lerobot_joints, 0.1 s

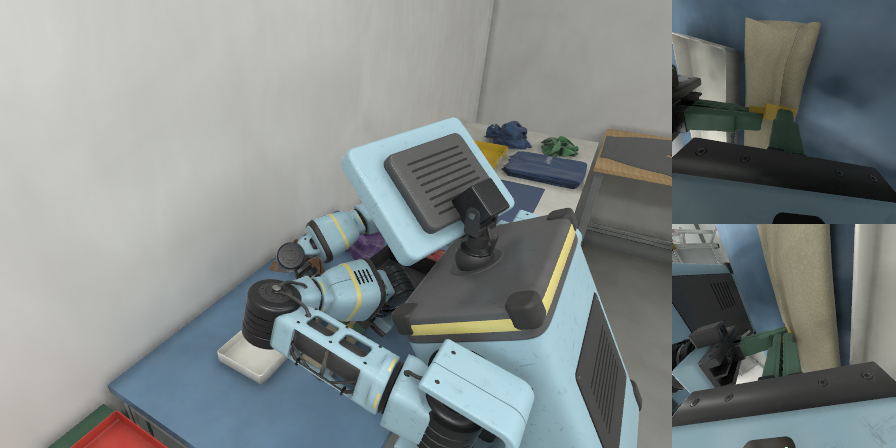R joints 125 5 -109 68 145 -102 -31, 421 -10 49, -77 1 -64, 64 0 -77, 2. L joints 130 6 -101 126 68 -91 31, 387 -15 29, 47 1 -88, -88 1 -47, 0. Torso joints 363. Base. Camera -28 707 821, 47 -72 -50, -84 -54 -1
{"right_j1.pos": 125.3, "right_j2.pos": 5.5, "right_j3.pos": -108.8, "right_j4.pos": 67.7, "right_j5.pos": 145.2, "right_j6.pos": -101.5, "right_j7.pos": -31.5, "right_grip.pos": 1, "left_j1.pos": 129.9, "left_j2.pos": 6.5, "left_j3.pos": -101.3, "left_j4.pos": 125.6, "left_j5.pos": 67.7, "left_j6.pos": -90.8, "left_j7.pos": 30.6, "left_grip.pos": 0, "t1.pos": 363.3, "forward.pos": 0.0, "left.pos": 0.0, "turn_left.pos": 0.0}

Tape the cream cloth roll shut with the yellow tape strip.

{"right_j1.pos": 125.3, "right_j2.pos": 5.5, "right_j3.pos": -108.8, "right_j4.pos": 67.6, "right_j5.pos": 145.2, "right_j6.pos": -101.6, "right_j7.pos": -31.5, "right_grip.pos": 2, "left_j1.pos": 129.8, "left_j2.pos": 6.5, "left_j3.pos": -101.4, "left_j4.pos": 125.6, "left_j5.pos": 67.6, "left_j6.pos": -90.8, "left_j7.pos": 30.7, "left_grip.pos": 3, "t1.pos": 363.3, "forward.pos": 0.0, "left.pos": 0.0, "turn_left.pos": 0.0}
